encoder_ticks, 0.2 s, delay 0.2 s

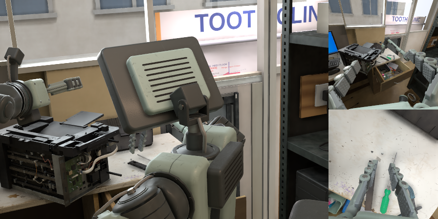R joints 41 56 -1 68 -134 99 8, 581 -647 806, 29 -9 -95, -45 -89 -5, 31. L joints 65 47 -4 132 -70 68 28, 368 68 1216, 28 -95 -13, -92 -30 26, 116. Torso joints 278. Camera -230 761 1399, 42 -87 -26, -91 -42 -6
2520,2684,2035,2817,518,3170,2134,31,2786,2578,1999,3547,1250,2826,2364,116,278

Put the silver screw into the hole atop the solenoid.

2809,2600,1857,2473,407,3178,2040,31,2784,2578,1999,3547,1251,2826,2362,116,278
